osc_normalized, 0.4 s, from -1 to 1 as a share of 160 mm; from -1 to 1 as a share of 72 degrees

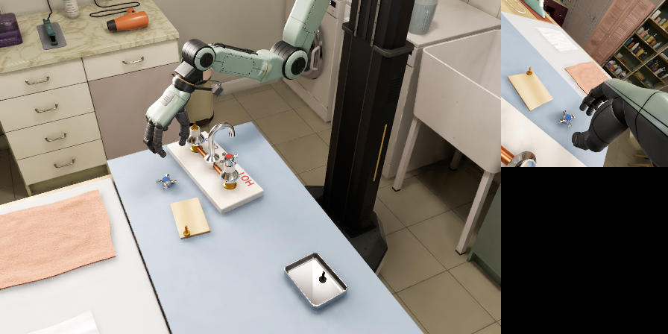R 695 133 120, 1 0 -100, 98 20 1, 49, tips 19 22 149, 31 90 150, 8 90 150, -13 49 79. Base. Camera 1003 1190 957, -36 -67 -65, -88 47 0

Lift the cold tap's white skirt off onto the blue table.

[-0.409, -0.271, 0.151, -0.002, 0.003, -0.035, 0.16, 0.000, 0.000, 0.000, 0.000, 0.000, 0.000, 0.000, 0.000, 0.000, 0.000, 0.000, 0.000, 0.000, 0.000, 0.000]
